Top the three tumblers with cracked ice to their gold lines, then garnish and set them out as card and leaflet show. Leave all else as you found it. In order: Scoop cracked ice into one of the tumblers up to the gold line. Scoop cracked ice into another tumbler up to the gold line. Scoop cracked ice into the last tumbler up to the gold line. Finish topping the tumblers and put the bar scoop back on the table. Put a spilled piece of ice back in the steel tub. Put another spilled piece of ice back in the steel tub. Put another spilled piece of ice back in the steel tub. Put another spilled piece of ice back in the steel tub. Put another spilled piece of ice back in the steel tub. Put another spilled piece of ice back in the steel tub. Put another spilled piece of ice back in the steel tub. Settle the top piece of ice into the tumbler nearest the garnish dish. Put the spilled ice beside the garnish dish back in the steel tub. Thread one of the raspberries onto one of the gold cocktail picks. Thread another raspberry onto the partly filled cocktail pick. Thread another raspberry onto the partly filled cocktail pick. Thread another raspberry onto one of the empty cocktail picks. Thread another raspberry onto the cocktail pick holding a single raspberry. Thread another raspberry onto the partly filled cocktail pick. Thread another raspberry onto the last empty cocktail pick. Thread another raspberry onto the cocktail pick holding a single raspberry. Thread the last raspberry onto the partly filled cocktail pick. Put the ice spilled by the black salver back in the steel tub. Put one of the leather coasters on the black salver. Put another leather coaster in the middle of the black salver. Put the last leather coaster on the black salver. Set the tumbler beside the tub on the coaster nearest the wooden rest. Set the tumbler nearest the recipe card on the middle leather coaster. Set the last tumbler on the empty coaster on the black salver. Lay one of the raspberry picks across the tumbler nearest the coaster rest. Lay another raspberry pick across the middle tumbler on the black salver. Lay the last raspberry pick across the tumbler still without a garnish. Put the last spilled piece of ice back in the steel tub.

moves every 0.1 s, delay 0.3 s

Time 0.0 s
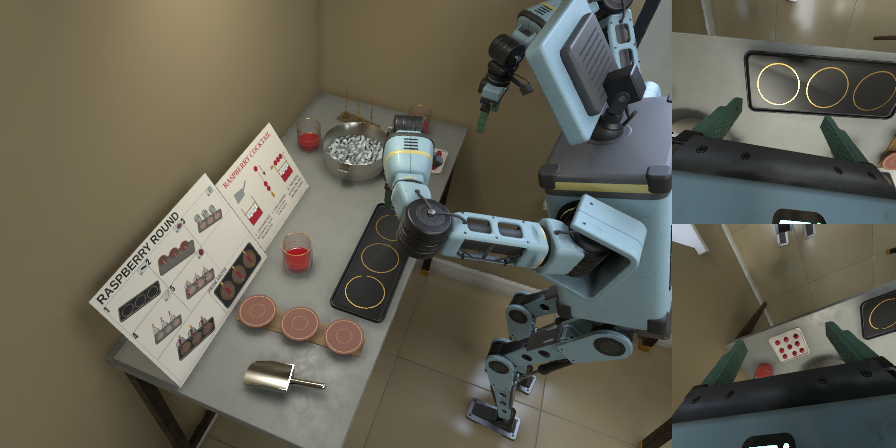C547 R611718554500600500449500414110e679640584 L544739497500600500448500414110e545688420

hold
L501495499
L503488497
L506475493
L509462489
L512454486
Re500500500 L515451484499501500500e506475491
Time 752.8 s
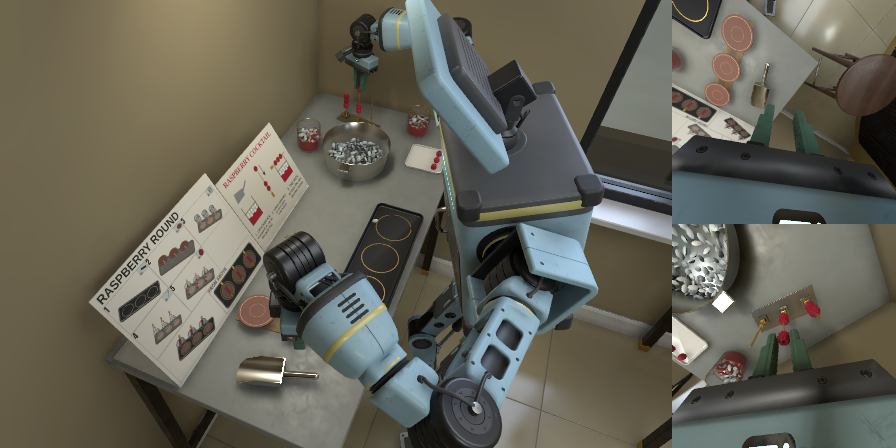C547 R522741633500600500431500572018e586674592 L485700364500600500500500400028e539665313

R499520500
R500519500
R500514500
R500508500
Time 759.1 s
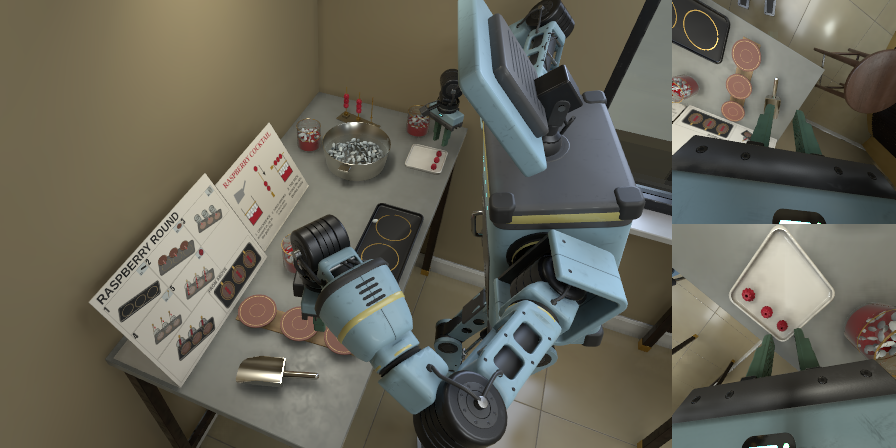C547 R589761586500600500440500580029e643652576 L494700373500600500486500401028e542665316

R501505500
R501510499
R501516499
R502520499
R502519499
R501515499
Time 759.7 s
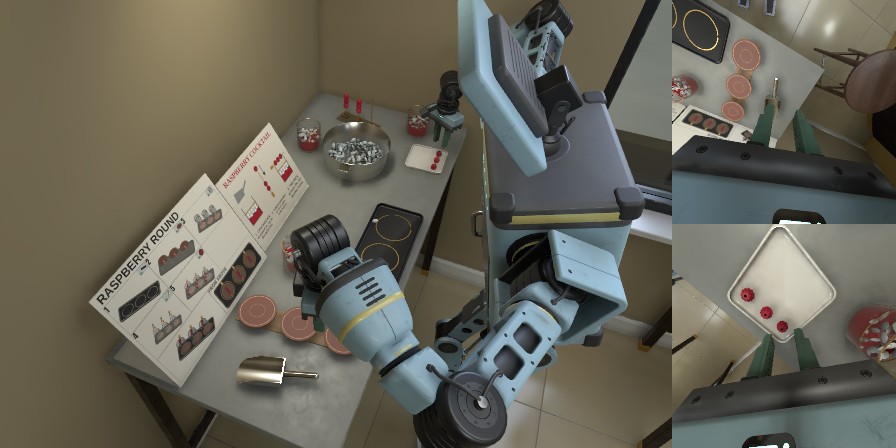C547 R589762586500600500440500580029e642653576 L494700373500600500486500401028e542665316

R500510500
R500507500
hold
hold
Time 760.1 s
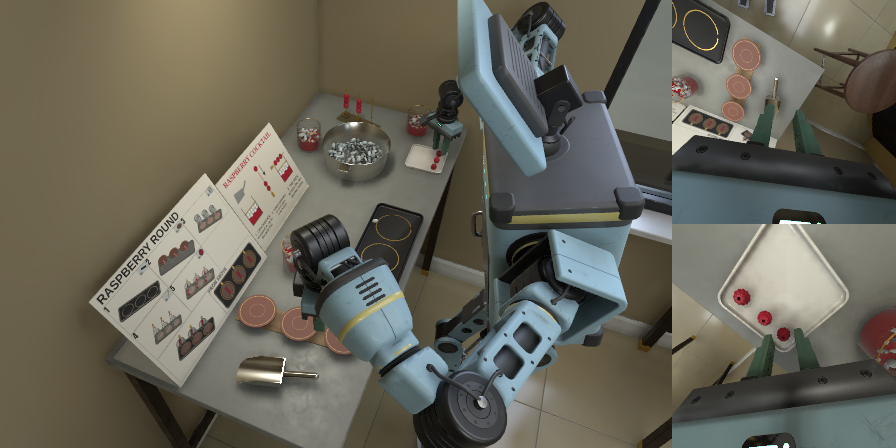C547 R589771585500600500440500580029e639657579 L494700373500600500486500401028e542665316

R500500500
R500500500500500500497
hold
R500500500500500500497
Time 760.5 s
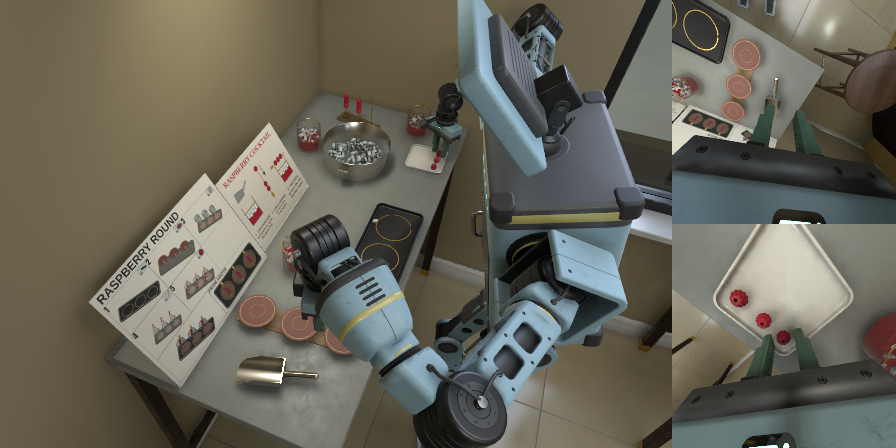C547 R589773585500600500440500580029e638658579 L494700373500600500486500401028e542665316

hold
R500500500500500500497
hold
R500500500500500500497
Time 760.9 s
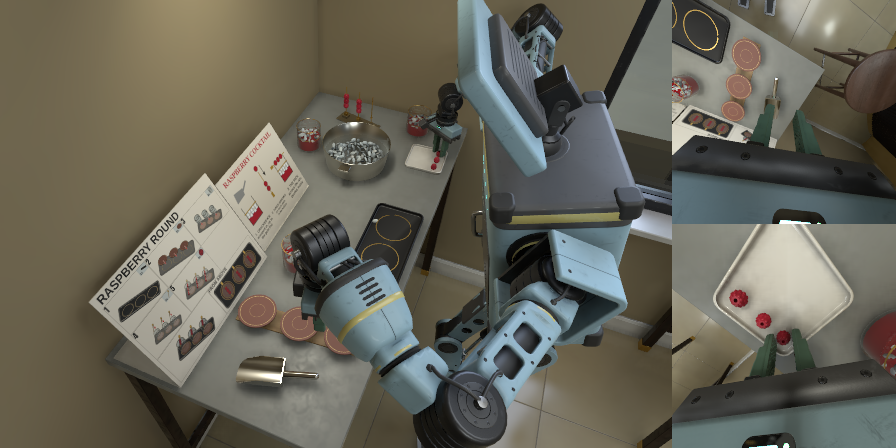C547 R589773585500600500440500580023e638658579 L494700373500600500486500401028e542665316

hold
hold
R500500500500500500497
hold
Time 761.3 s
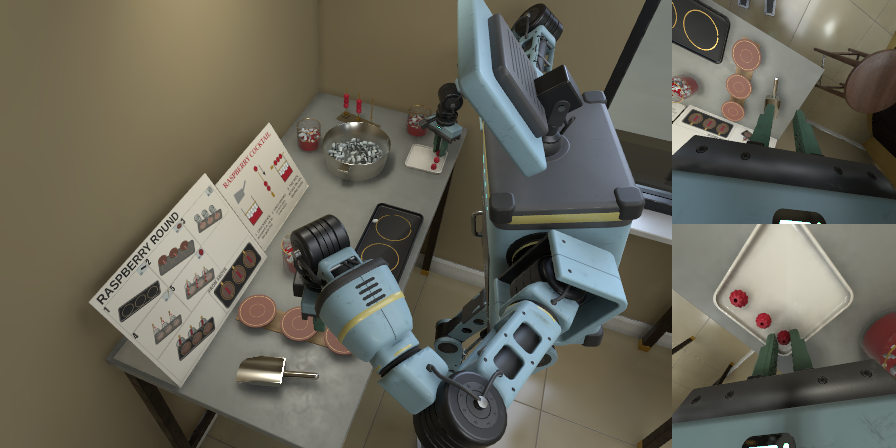C547 R589773585500600500440500580018e638658579 L494700373500600500486500401028e542665316

hold
R500495500
R499489501
R493481506500499500500
R486475511
R478472518500498501500
R471471524500498501500
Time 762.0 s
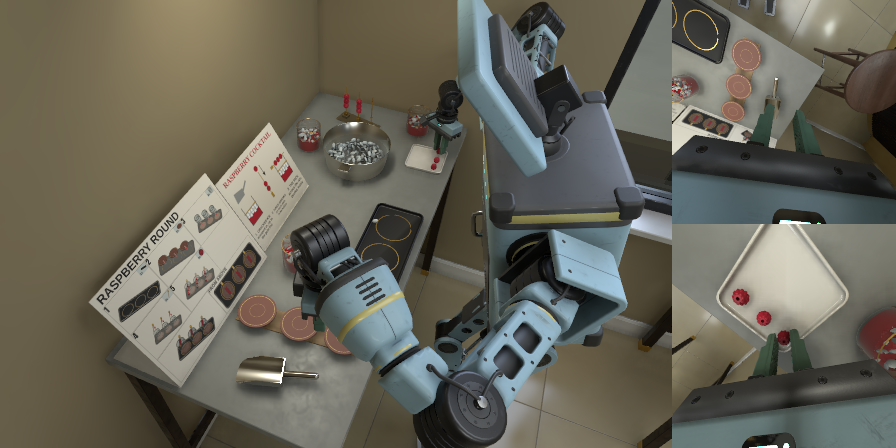C547 R589770586500600500440500580018e639657579 L494700373500600500486500401028e542665316

R466471526500497501500
R464472527e491517508
R463473526501498500500
R462474526501497500500
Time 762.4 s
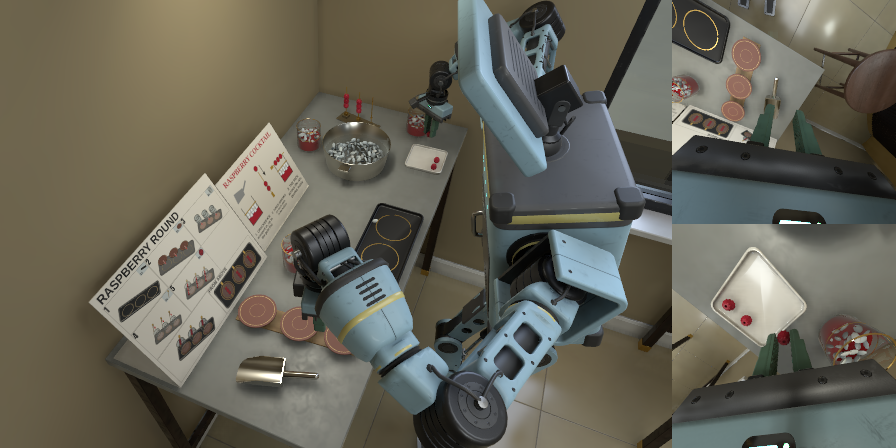C547 R578757595499600500438499578018e639656578 L494700373500600500486500401028e542665316

R461475526500497500500
R460478526500497500500
R459481527501497500500
R458483527501497500500
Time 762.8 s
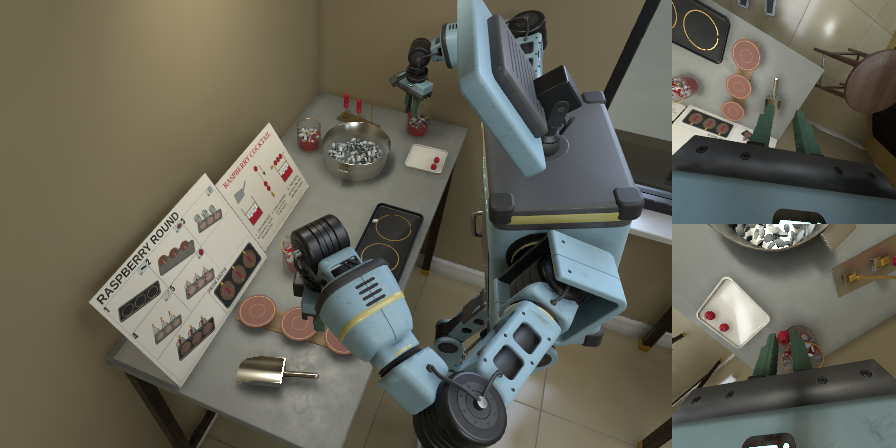C547 R562745606499600501435499576018e633664582 L494700373500600500486500401028e542665316

R458488527500497500500
R461493525500497499500
R470497519
R480499512
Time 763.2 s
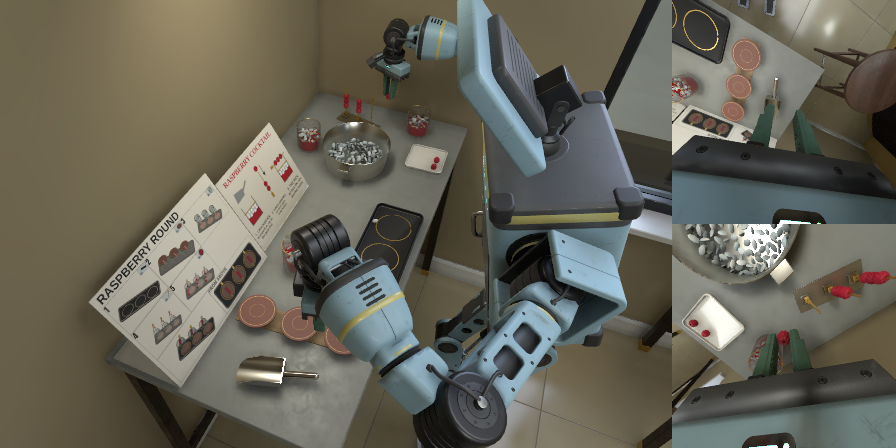C547 R544736618499600500432499573018e617681587 L494700373500600500486500401028e542665316

R491499507
hold
R500500501501499500500
hold
